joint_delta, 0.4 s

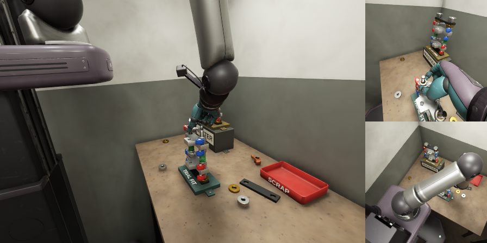R joints 40 64 10 108 -126 -43 62, 378 -23 179, -35 37 -86, 72 69 0, 7, tips 17 31 124, 16 63 125, 7 45 63, -10 43 56, -22 42 51. Torso joints 902. Base. Camera 165 -512 372, 33 89 -30, 93 -36 -6

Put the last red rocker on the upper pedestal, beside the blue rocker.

R500512500494504506491493t501514495i502484495m500500500r500500500l500500500 B500500500
